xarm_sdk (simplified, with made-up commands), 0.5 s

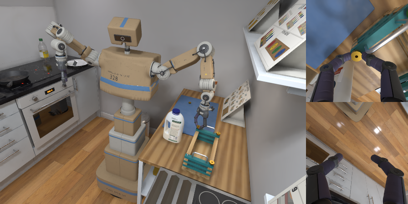R 294 -311 332, 1 0 -100, 80 61 0, 62, tips 0 -40 146, 0 39 147. L 114 582 132, -1 -2 -100, 69 72 -2, 17, tips 0 16 145, 0 -17 146. Base. Camera 1120 560 837, -83 -26 -50, -34 94 7
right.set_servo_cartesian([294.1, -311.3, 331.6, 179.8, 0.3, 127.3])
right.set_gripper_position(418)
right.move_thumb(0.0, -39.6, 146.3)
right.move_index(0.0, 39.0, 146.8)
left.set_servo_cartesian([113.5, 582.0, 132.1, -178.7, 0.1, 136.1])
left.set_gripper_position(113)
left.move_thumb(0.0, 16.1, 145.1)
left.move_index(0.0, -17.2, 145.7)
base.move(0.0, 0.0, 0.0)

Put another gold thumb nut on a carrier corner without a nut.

right.set_servo_cartesian([294.2, -311.1, 331.5, 179.9, 0.3, 127.3])
right.move_thumb(0.0, -39.5, 146.3)
right.move_index(0.0, 38.7, 146.7)
left.set_servo_cartesian([113.8, 582.3, 128.3, -178.7, 0.1, 126.1])
left.set_gripper_position(12)
left.move_thumb(0.0, -14.9, 127.1)
left.move_index(0.0, 28.7, 113.7)
base.move(0.1, 0.2, 0.0)
